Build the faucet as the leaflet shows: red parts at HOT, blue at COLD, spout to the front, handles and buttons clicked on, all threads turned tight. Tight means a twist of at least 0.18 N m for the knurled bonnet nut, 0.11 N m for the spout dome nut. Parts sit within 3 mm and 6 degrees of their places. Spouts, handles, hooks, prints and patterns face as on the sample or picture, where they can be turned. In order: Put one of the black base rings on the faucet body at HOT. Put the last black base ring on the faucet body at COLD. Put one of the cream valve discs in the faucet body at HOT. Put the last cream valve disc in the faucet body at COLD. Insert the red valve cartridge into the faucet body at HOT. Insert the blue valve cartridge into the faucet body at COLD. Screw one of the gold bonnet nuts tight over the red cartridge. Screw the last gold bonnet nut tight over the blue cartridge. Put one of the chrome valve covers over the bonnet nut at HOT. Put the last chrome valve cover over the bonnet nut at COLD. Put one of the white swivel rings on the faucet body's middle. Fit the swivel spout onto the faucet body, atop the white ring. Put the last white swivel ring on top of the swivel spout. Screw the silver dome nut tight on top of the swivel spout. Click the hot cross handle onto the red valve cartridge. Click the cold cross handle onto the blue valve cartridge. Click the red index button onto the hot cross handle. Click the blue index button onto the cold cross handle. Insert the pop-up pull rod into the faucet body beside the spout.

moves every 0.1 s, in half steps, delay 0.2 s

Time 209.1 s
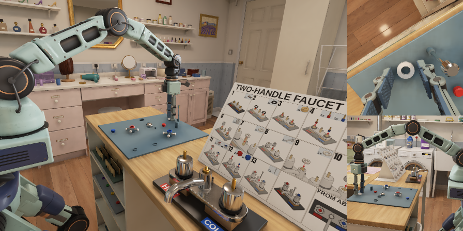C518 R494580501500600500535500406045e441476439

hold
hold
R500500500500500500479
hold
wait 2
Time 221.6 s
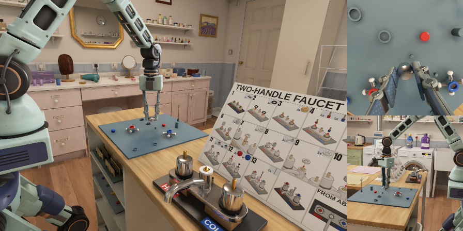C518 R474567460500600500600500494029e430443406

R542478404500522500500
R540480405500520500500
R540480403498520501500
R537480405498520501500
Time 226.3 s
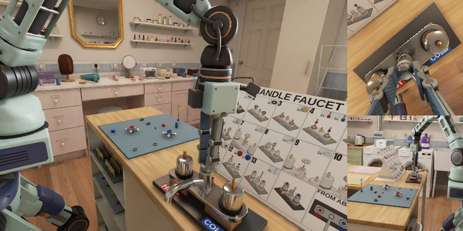C518 R520557352500600500509500400029e444447373

R499500503500606500500
R499500503502602499500
R499500503502576499500
R499500503500550500500
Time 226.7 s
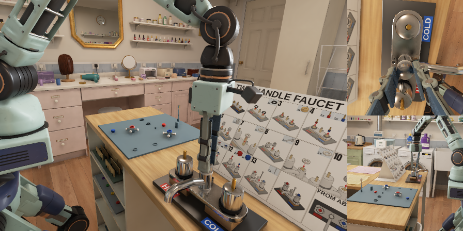C518 R520557352500600500435500424029e445448379

R499500503502538499500
R499500503502536499500
R499500503500536500500
R501500504502540499500
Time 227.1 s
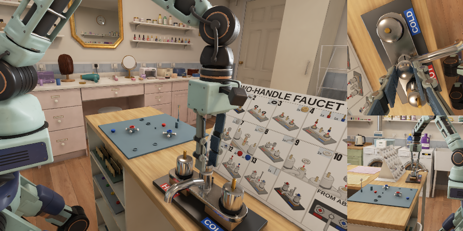C518 R520557352500600500414500449029e446449381

R499500503502564499500
R501500504502590499500
R501500504502604499500
R502500503502608499500
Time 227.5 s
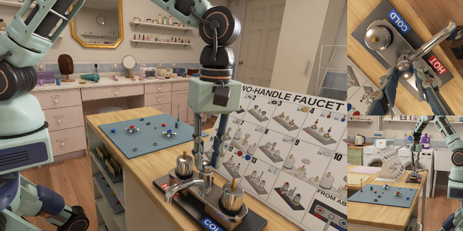C518 R520557352500600500400500496029e447450385

R502500503499608498500
R502500503499606498500
R502500503501606497500
R502500503501608497500
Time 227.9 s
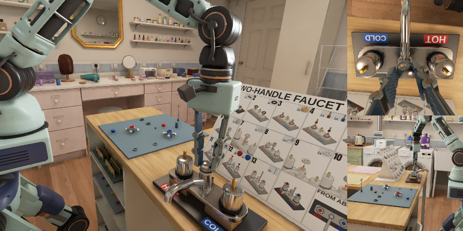C518 R520557352499600500428500569029e449453391

R502500503500608500500
R502500503500602500500
R502500503500578500500
R502500503500552500500
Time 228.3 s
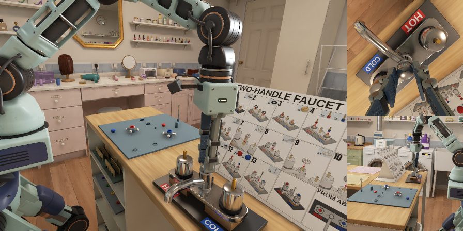C518 R520557352500600500500500600029e451456397

R502500503499526498500
hold
R504500502500500500500
hold
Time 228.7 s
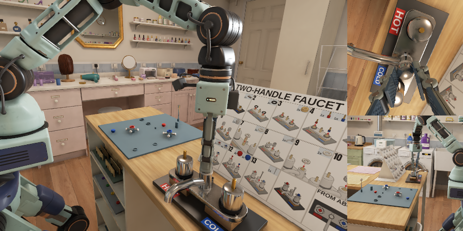C518 R520557352500600500525500597029e452457399

hold
R500500500500500500500
hold
hold
hold
R500500500500500500510
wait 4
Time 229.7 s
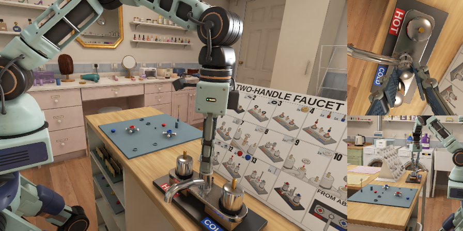C518 R520557352499600500525500597029e452457399

hold
R500500500500498500500
R501500502500474500500
R501500502500444500500
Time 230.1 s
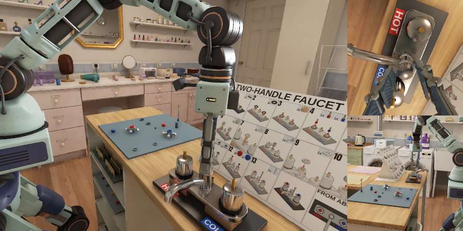C518 R520557352499600500525500597039e452457399

R502500499500420500500
R502500499500404500500
R500500500500398500500
R500500500500396500500
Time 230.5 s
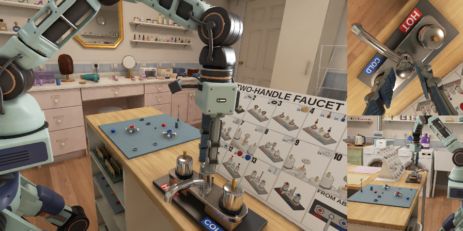C518 R520557352499600500469500595039e450455395

R500500500500396500500
R500500500500396500500
R500500500500394500500
R500500500500396500500
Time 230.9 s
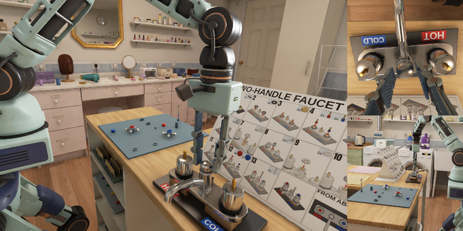C518 R520557352500600500411500545039e448451388

R500498500500396500500
R500498500500396500500
R500500500500396500500
R500500500500398500500
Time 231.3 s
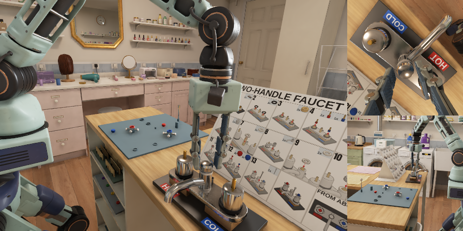C518 R520557352500600500405500468039e446449382

R500500500500398500500
R500500500500396500500
R500500500498396501500
R500500500498396501500
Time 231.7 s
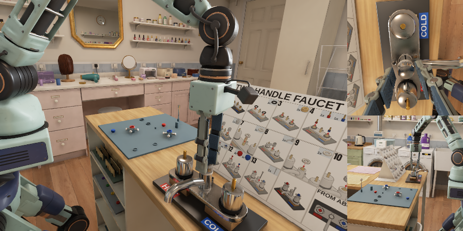C518 R520557352500600500456500410039e445448377

R500500500501396502500
R500500500501396502500
R500500500500396500500
R500500500500398500500
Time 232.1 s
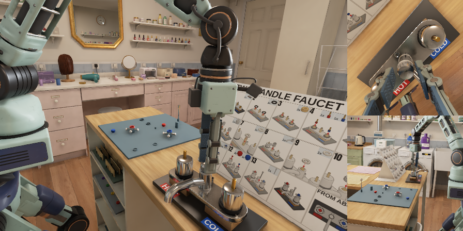C518 R520557352500600500533500406039e444447371

R499500498500396500500
R500500500500394500500
R500500500500398500500
R500500500500396500500
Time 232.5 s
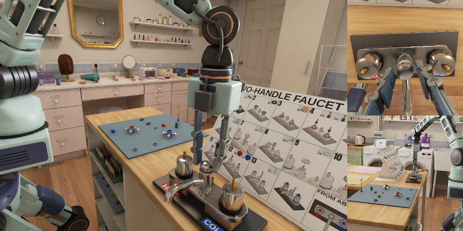C518 R520557352500600500590500457039e442447366

R500500500500396500500
R500500500498396501500
R500500500498394501500
R500500500500394500500
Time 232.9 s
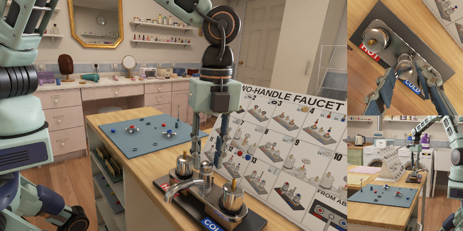C518 R520557352500600500594500534039e441448361

R500500500500398500500
R500500500500398500500
R500500500500416500500
R500500500500444500500
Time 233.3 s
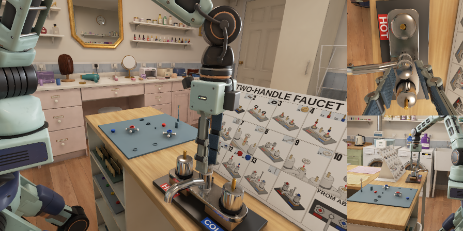C518 R520557352500600500542500591039e440449355

R500500500500470500500e498506482
hold
hold
R501500502500500500484
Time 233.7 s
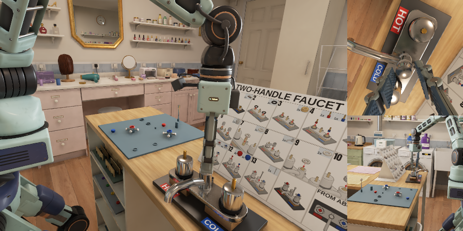C518 R520557352500600500516500599039e440449352

hold
hold
hold
hold
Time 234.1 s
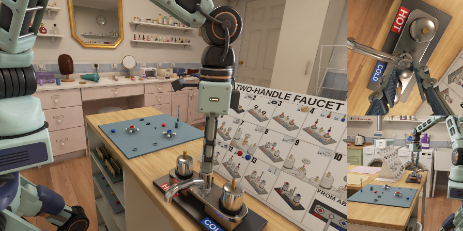C518 R520557352500600500516500599029e440450352

hold
R499500503500502500490
R499500503502526499500
R498500501502556499500
R499500503500580500500
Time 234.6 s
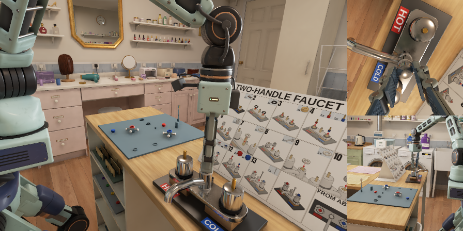C518 R520557352500600500524500597029e440449353

R499500503503596501500
R499500503502602499500
R499500503502606499500
R499500503502606499500
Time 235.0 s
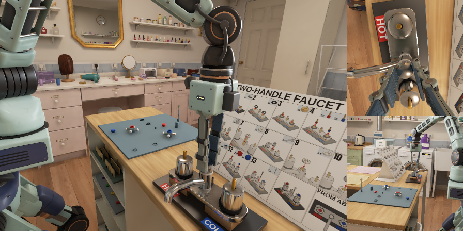C518 R520557352500600500579500561028e441448358

R501500504502604499500
R501500504502606499500
R502500503502606499500
R502500503500604500500
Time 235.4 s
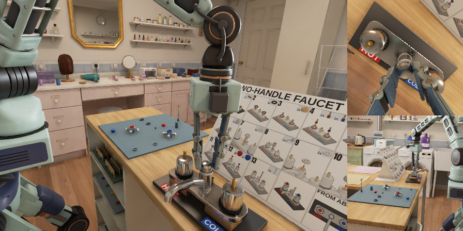C518 R520557352500600500599500486028e442448363

R502500503499604498500
R502500503501606497500
R502500503501604497500
R502500503499604498500
